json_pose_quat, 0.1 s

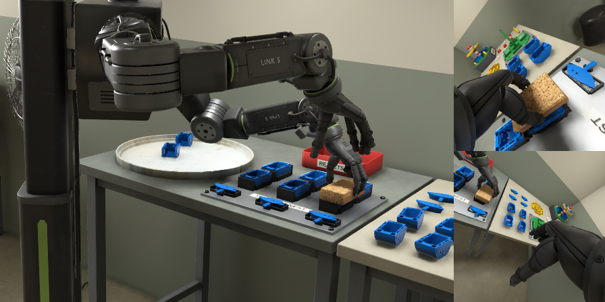R 449 -312 251, 0 0 -100, 91 42 0, 81, tips 13 -10 103, 18 89 104, 3 90 105, -11 90 102, -24 88 86. L 569 28 64, 1 -1 -100, -74 67 -1, 55, tips 12 -5 104, 20 -73 106, 5 -73 105, -9 -36 47, -18 -35 43. Base. Camera 144 -1395 553, 10 96 -27, 100 -9 4
{"right": {"position": [0.449, -0.312, 0.251], "rotation": [0.001, 0.540, 0.842, 0.002], "gripper": 0.081, "thumb": [0.013, -0.010, 0.103], "index": [0.018, 0.089, 0.104], "middle": [0.003, 0.090, 0.105], "ring": [-0.011, 0.090, 0.102], "little": [-0.024, 0.088, 0.086]}, "left": {"position": [0.569, 0.028, 0.064], "rotation": [0.001, -0.405, 0.914, -0.005], "gripper": 0.055, "thumb": [0.012, -0.005, 0.104], "index": [0.020, -0.073, 0.106], "middle": [0.005, -0.073, 0.105], "ring": [-0.009, -0.036, 0.047], "little": [-0.018, -0.035, 0.043]}, "base": [0.000, 0.000, 0.000]}

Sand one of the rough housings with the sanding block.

{"right": {"position": [0.449, -0.311, 0.251]}, "left": {"position": [0.542, 0.052, 0.060], "rotation": [0.003, -0.405, 0.914, -0.002], "gripper": 0.040, "thumb": [0.017, -0.051, 0.091], "index": [0.018, -0.050, 0.102], "middle": [0.004, -0.050, 0.099], "ring": [-0.009, -0.035, 0.047], "little": [-0.018, -0.034, 0.044]}}
